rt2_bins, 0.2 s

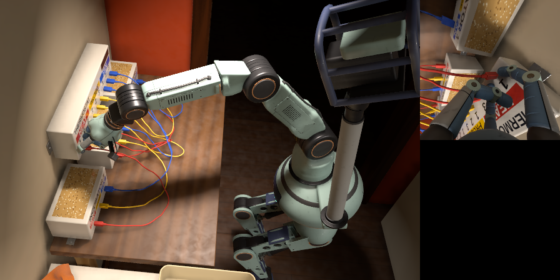R 677 172 198, 57 -3 -82, 82 -6 57, 37, tips 0 29 102, 20 13 144, -22 15 145. Base. Camera 345 939 1129, -2 -67 -74, -100 -5 7

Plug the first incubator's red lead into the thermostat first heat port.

0 126 128 129 128 128 128 201 128 128 128 127 125 129 131 123 129 128 128 128
